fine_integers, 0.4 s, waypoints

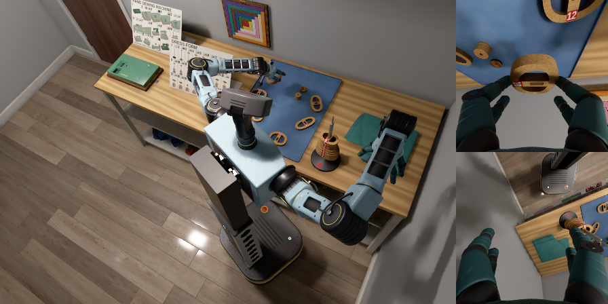R 332 -341 491, 0 0 -100, 0 100 0, 112, tips 19 -66 131, 19 66 131, -19 66 131, -19 -66 131. L 545 450 146, 58 13 -81, -22 98 1, 63, tips 18 42 131, 19 -37 131, -19 -46 131, -19 46 131. Base. Camera -243 -554 1504, 19 49 -85, 79 -59 -16
33243,-34089,49142,21,-31383,-16,11170,1858,-6586,13115,1857,6572,13120,-1857,6572,13120,-1857,-6571,13121,54527,44956,14643,-2754,24955,982,6260,1842,4183,13077,1857,-3697,13071,-1857,-4578,13101,-1857,4567,13097,0,0,0

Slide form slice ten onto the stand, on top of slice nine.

33258,-34092,49142,21,-31391,-39,11170,1858,-6583,13117,1857,6567,13123,-1857,6567,13123,-1857,-6567,13123,51537,31337,23641,2927,24991,-926,4809,1838,2988,13009,1857,-1841,12785,-1857,-4514,13102,-1857,4535,13099,1,2,3
